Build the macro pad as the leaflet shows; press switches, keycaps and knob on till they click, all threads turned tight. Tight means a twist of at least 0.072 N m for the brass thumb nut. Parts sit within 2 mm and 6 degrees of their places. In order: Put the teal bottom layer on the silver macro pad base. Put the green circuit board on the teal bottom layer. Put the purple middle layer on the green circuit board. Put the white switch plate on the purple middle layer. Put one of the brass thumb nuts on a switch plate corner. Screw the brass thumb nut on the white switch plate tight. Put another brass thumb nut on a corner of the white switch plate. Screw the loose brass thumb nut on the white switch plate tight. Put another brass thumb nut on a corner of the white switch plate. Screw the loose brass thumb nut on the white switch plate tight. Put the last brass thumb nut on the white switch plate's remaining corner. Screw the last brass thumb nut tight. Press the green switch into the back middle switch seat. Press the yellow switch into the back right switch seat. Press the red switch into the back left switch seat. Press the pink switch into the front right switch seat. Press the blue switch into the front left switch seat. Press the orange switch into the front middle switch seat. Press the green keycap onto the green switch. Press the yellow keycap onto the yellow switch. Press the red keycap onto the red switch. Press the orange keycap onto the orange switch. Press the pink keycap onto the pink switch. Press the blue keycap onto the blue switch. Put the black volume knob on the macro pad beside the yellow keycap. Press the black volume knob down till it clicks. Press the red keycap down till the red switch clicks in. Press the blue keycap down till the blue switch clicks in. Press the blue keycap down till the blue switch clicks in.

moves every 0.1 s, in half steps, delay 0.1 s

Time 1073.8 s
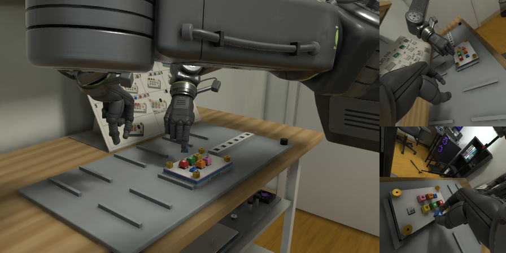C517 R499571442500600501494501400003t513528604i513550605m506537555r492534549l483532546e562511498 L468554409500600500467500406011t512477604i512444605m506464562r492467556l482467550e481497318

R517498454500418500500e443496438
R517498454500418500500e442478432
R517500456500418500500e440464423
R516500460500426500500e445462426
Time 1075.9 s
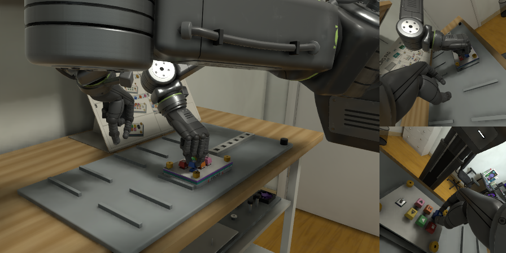C517 R504573427500600501576500435003t513528604i513550605m506537555r492534549l483532546e543502474 L468553409500600500467500406011t512477604i512444605m506464562r492467556l482467550e481497318

R502504500e503518505
R502504500500502500500
R502502500
R504504501
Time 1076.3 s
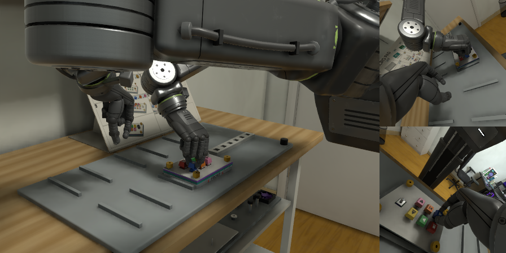C517 R504574427500600500575500434003t513528604i513550605m506537555r492534549l483532546e544505475 L468553409500600500467500406011t512477604i512444605m506464562r492467556l482467550e481497318

hold
hold
hold
hold
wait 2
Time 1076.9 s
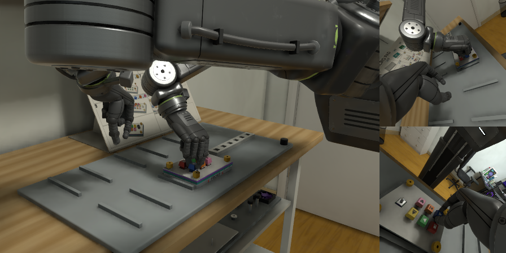C517 R504574427500600500575500434003t513528604i513550605m506537555r492534549l483532546e544505475 L468553409500600500467500406011t512477604i512444605m506464562r492467556l482467550e481497318

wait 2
R504502501
R504506501
R504508501
R504510501
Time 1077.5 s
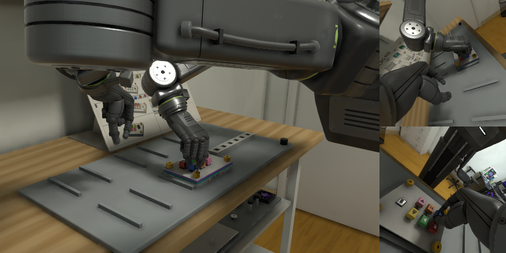C517 R504575427500600500575500434003t512528604i513550605m506537555r492534549l483532546e544506475 L468553409500600500467500406011t512477604i512444605m506464562r492467556l482467550e481497318

R504514501
R504516501
R502516500l500499500
Ri501492498
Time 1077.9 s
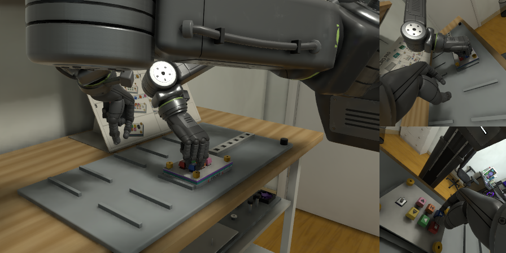C517 R504576427500600500575500434004t512527604i513550605m506537555r492534549l483532546e544506475 L468553409500600500467500406011t512477604i512444605m506464562r492467556l482467550e481497318

Ri501492497
R504514501
Rt501507498
hold
R504512501t501505499i501494499
R502508500t500502500i500498500
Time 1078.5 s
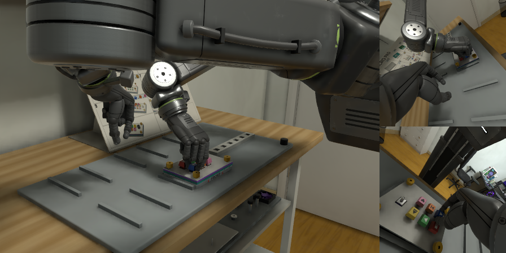C517 R504576427500600501575501434004t512527604i513550604m506537555r492534549l482531546e544506475 L468553409500600500467500406011t512477604i512444605m506464562r492467556l482467550e481497319

R502504502t500501500i500501500
R502500502t500499500i500502500
R504496501t500498500i500502500
Rt500497500i500502500
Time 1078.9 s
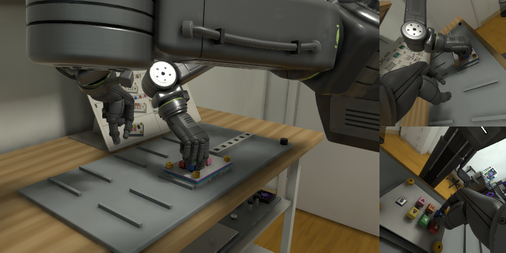C517 R504576427500600501575501434005t512527604i513552605m506537555r492534549l482531546e544506475 L468554409500600500467500406011t512477604i512444605m506464562r492467556l482467550e481497319

R504494501
R502490500i500501500
R502482500i500499500
R502472500t501498500i500499500e500478498
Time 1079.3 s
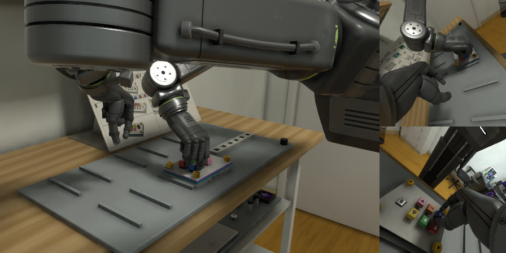C517 R504575427500600501575500434008t512525604i513554605m506537555r492534549l482531546e544506475 L468553409500600500467500406011t512477604i512444605m506464562r492467556l482467550e481497318

R504462501t501498500m500500501r500500501e500466498
R504458501i500501500m500500504r500500503l500501502e501458496
R504462501i499502500l500500502e501466496
R502476500i499503500m500500504r500499503e499478494
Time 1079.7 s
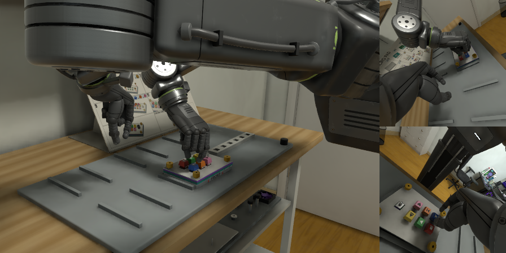C517 R504569427500600501575500434009t513523604i513553605m506537556r492534550l482531546e544501475 L468553409500600500467500406011t512477604i512444605m506464562r492467556l482467550e481497318

Rm500499503r500500502l500500501
Rr500500502
Rm500500502l501501501
Ri500500501r500500502
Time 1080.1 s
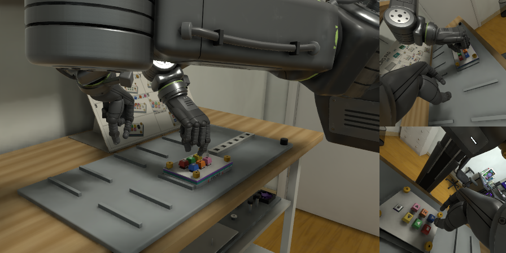C517 R504566427500600500575500434011t513523604i512556605m506536561r492533554l482532548e544498475 L468553409500600500467500406011t512477604i512444605m506464562r492467556l482467550e481497318

hold
Rt500499501i500501501m499500502l500500501
Rt500492502i500509502m499500510
Rt500481502i503521501m498512529
Rt500473499i505525499m498532539
Rt500474497i505523497m499549532
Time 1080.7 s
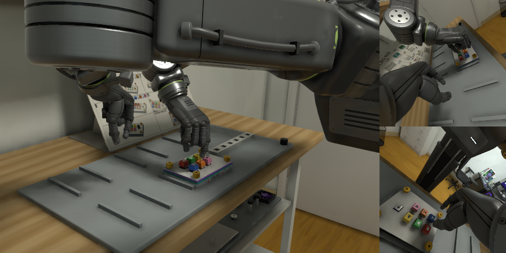C517 R504566427500600500575500434023t512515606i513566607m505536574r492533555l482532549e544498475 L468553409500600500467500406011t512477604i512444605m506464562r492467556l482467550e481497318

Ri505514497m501539515l500501501
Rm502524502
Rm502511499
Rm501506500
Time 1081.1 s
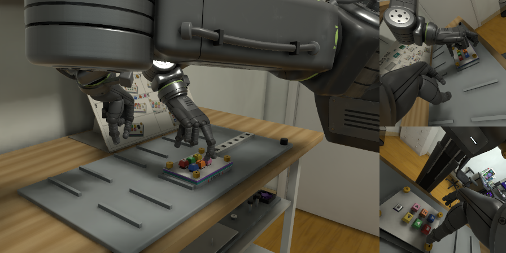C517 R504566427500600500575500434081t512490603i519587605m504584605r492533555l482533550e544498475 L468553409500600500467500406011t512477604i512444605m506464562r492467556l482467550e481497318

R506500501t500507501i501499500m500495500
R516500511500506502500t500513501i501494500m500488500e510508522
R531500527500514502500t500516501i500491500m500488500e527502548
R554502549500526500500t500513500m500488500e552498579
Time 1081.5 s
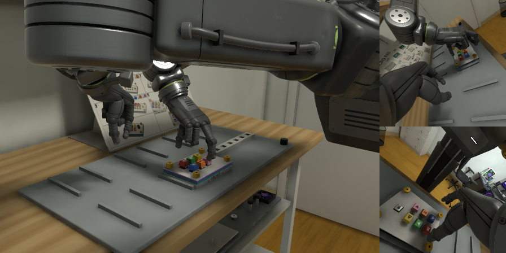C517 R505567427500600501574500433075t513496604i520583606m505583605r492533555l482533550e545498476 L468553409500600500467500406011t512477604i512444605m506464562r492467556l482467550e481497318

R574504570500538500500t500512500i500492499m500488500
R590504583500546500500t500513500i500491499m500488500
R598506591500550500500t500507500i500490500m500489500e615482610
R604506594498552498500t500504500i500489500m500495500e631478603
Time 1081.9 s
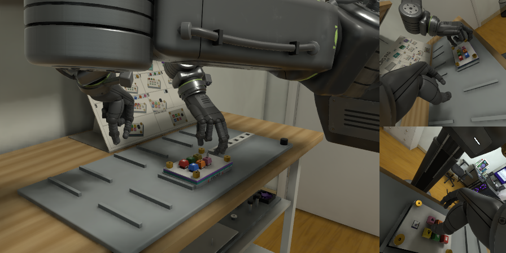C517 R515567437499600501560501420045t513512604i520572605m505568605r492533555l482533550e557496492 L468553409500600500467500406011t512477604i512444605m506464562r492467556l482467550e481497318

R605506596498554498500t500503500i500495500m500496500e639482590
R606506594498554498500i500495500e648488578
R606506594500554498500t501507499i500497499m500495499l500500499e662504568
R604506594500554498500t500501500i500498500m500499500e674518557
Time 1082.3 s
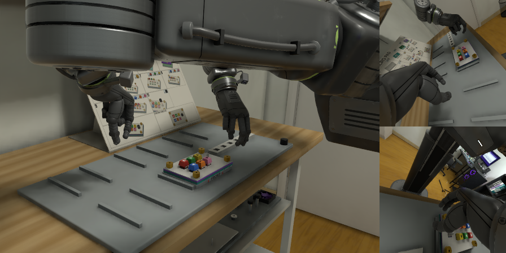C517 R532569454499600501532501405032t513517604i520562605m505561605r492533555l482533550e580493508 L468553409500600500467500406011t512477604i512444605m506464562r492467556l482467550e481497318

R604506596500554498500t500507499i500497500m500497500e682532540
R605508596500554498500t500498501i500500501m500502501e688540521
R606508594500554498500t500498500l500500501
R604508594500552498500i500501500
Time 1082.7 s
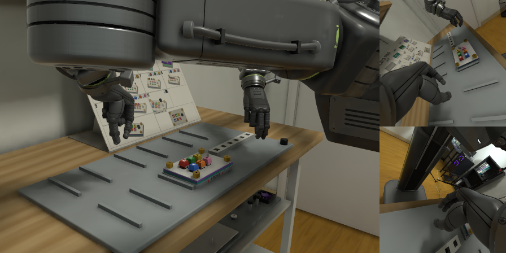C517 R550569470499600501501501400024t513522604i520559605m505559605r492533555l482533550e611497516 L468553409500600500467500406011t512477604i512444605m506464562r492467556l482467550e481497318

R601510589500550498500m500501500
R587518578502544498500
R568526560502534498500
R542532537502520498500
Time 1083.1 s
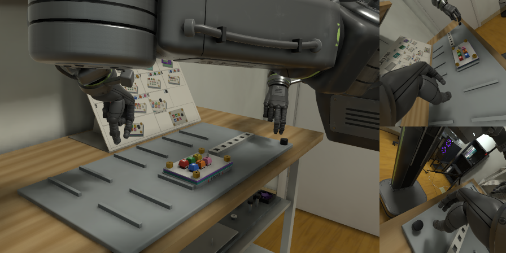C517 R567571485499600500471500404030t513518604i520560605m505561605r492533555l482533550e641504511 L469553409500600500467500406011t512477604i512444605m506464562r492467556l482467550e481497318

R521534518
R507524505
hold
hold
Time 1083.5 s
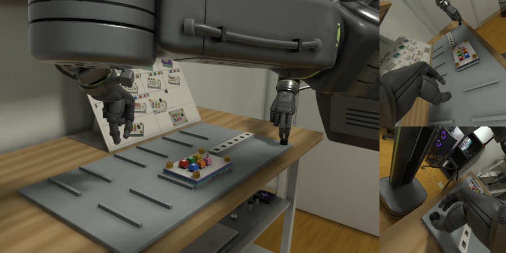C517 R572577490500600501463501407030t513518604i520560605m505561605r492533555l482533550e647506508 L468553409500600500467500406011t512477604i512444605m506464562r492467556l482467550e481496319

hold
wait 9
R500500498
R498500498
hold
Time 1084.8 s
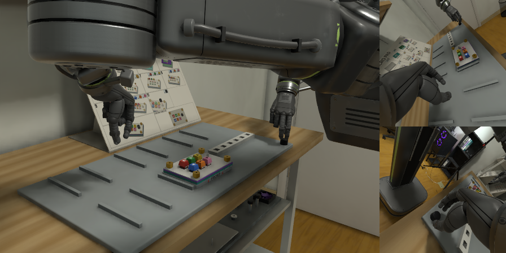C517 R572577490500600501463501407030t513518604i520560605m505561605r492533555l482533550e646506508 L468553409500600500467500406011t512477604i512444605m506464562r492467556l482467550e481496319

hold
R502498500500502500500
hold
hold
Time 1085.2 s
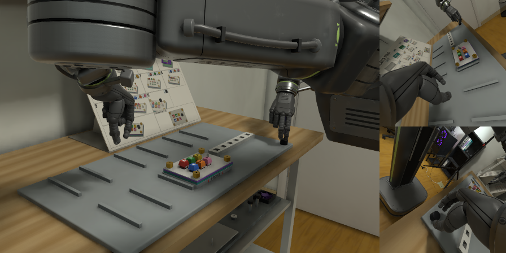C517 R572577490500600501463501407030t513518604i520560605m505561605r492533555l482533550e646506509 L468553409500600500467500406011t512477604i512444605m506464562r492467556l482467550e481496319

R502512498
R503522496e491508502
R503526496e491510502
R500520498e492510500
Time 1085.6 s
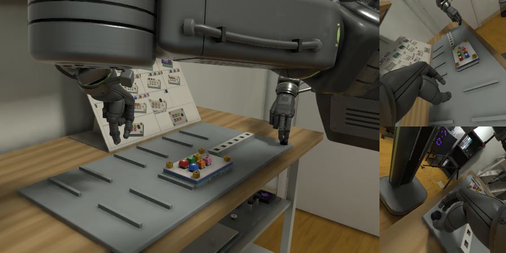C517 R572579490501600501462501407030t513518604i520560605m505561605r492533555l482533550e646507509 L468553409500600500467500406011t512477604i512444605m506464562r492467556l482467550e481497319

R500512498500500500500
hold
R502502498
hold
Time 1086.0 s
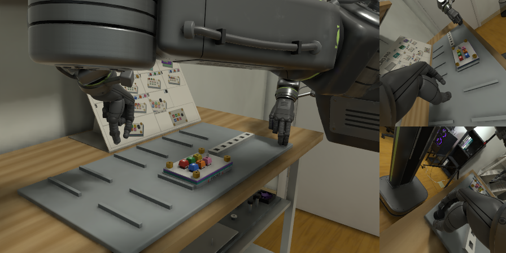C517 R572582490501600501462501407030t513518604i520560605m505561605r492533555l482533550e645508509 L468553409500600500467500406011t512477604i512444605m506464562r492467556l482467550e481497318

hold
Rt500504500i500495500m500495500
hold
Rt500504500i500495500m500495500
Rt500504500i500495500m500495500
Ri500495500m500495500
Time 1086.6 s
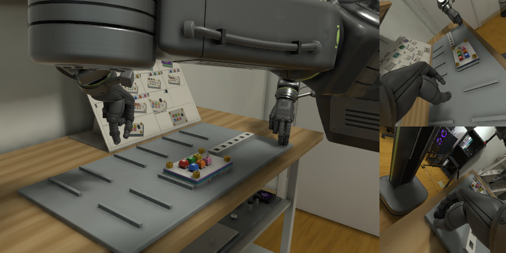C517 R572582490501600501462501407021t513522604i520556605m505556605r492533555l482533550e645508509 L468553409500600500467500406011t512477604i512444605m506464562r492467556l482467550e481497318

Rt500503500i500495500m500495500
Rt500498500i500499500m500494500
Rt500505499i500497499m500498499l501500499
Rt501514496i499494497m500495497r500501498l501500498
